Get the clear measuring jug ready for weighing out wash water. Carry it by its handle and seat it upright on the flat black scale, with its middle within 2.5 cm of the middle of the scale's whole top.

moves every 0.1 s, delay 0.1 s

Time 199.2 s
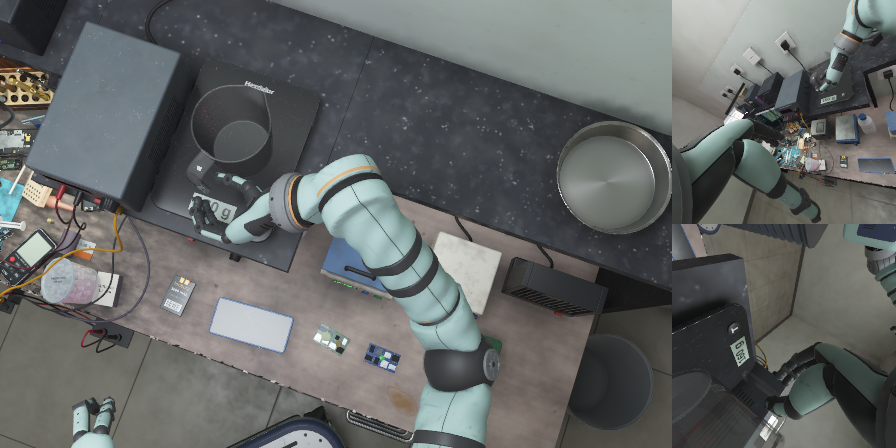C580 R464727299434546560443521421024t512521605i517558605m504558606e540744248 L447695228500600500543500410081t513510603i518411604m503411605e394658167

R525469484
R517475488
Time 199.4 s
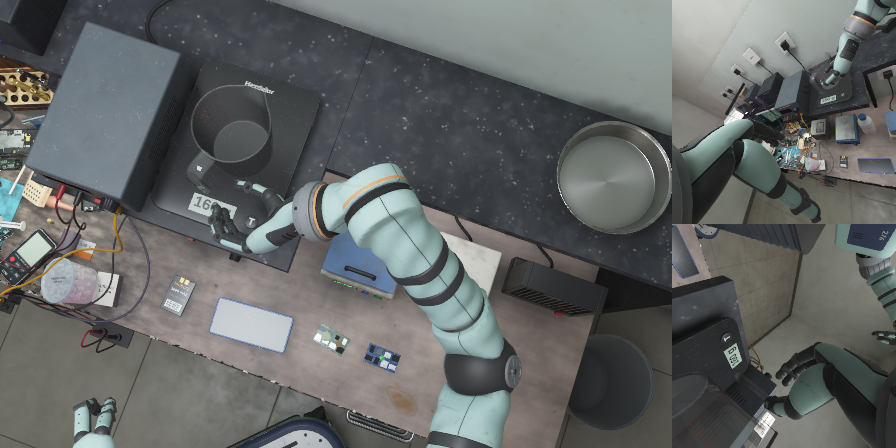C580 R470721296434545560443521421024t512521605i517558605m504558606e545741247 L448695228500600500543500410081t513510603i518411604m503411605e394658167

R511483492
R505490496
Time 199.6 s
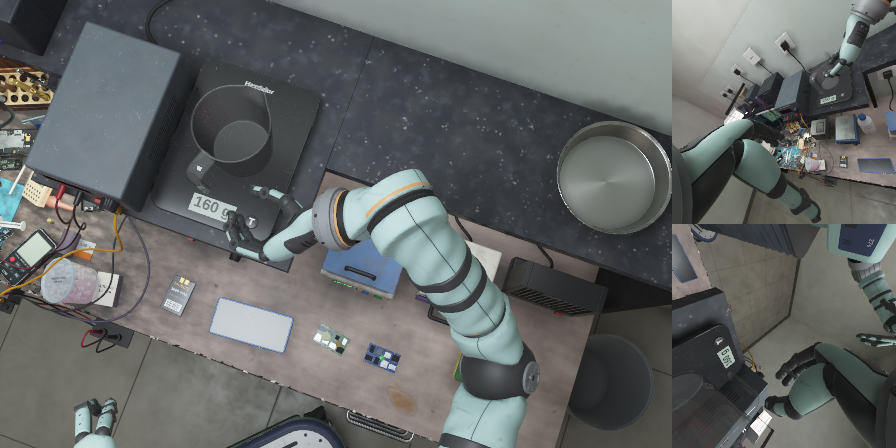C580 R475716293434546560443521421024t512521605i517558605m504558606e549737247 L448695228500600500543500410081t513510603i518411604m503411605e394658167

hold
hold
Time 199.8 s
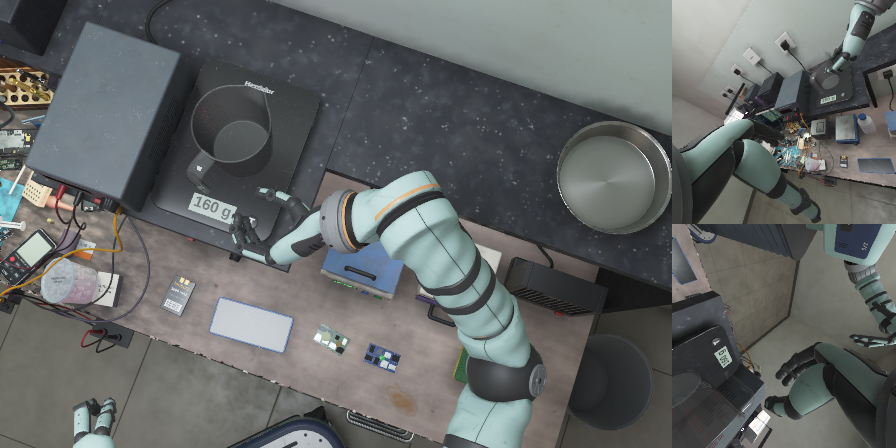C580 R476714292434546560443521421024t512521605i517558605m504558606e550736246 L447695228500600500543500410081t513510603i518411604m503411605e394658167

hold
hold
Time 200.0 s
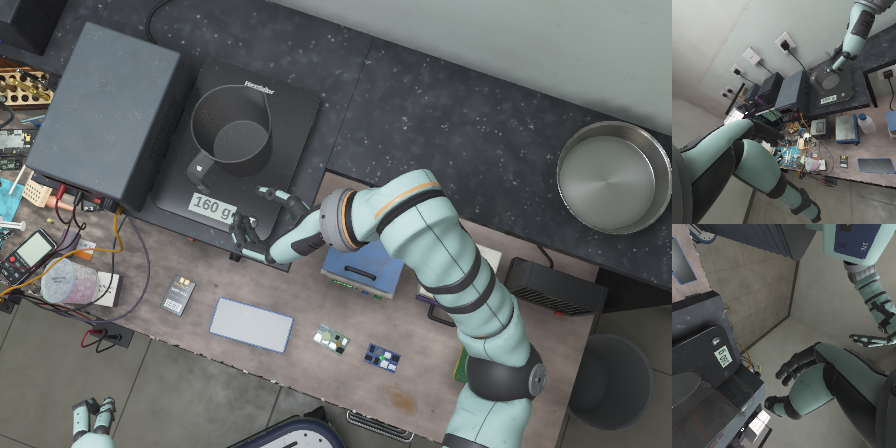C580 R476714293434546560443521421024t512521605i517558605m504558606e550736246 L447695229500600500543500410081t513510603i518411604m503411605e394658167

hold
hold
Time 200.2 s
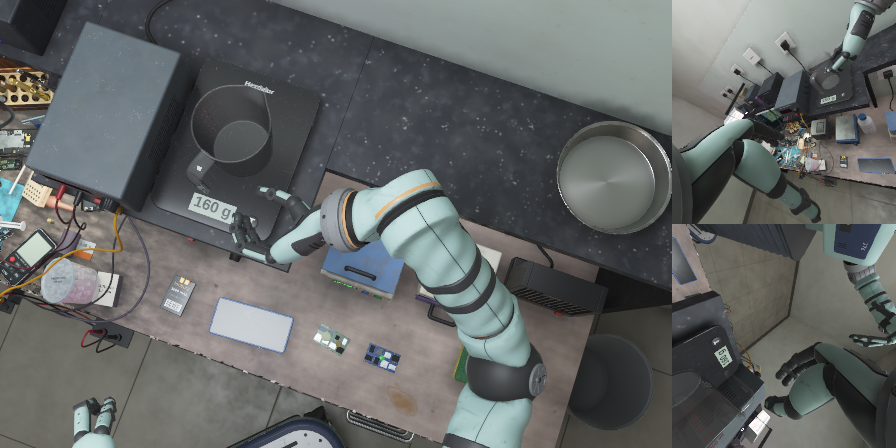C580 R476714293434546560443521421024t512521605i517558605m504558606e550736246 L447695228500600500543500410081t513510603i518411604m503411605e394658167

hold
hold
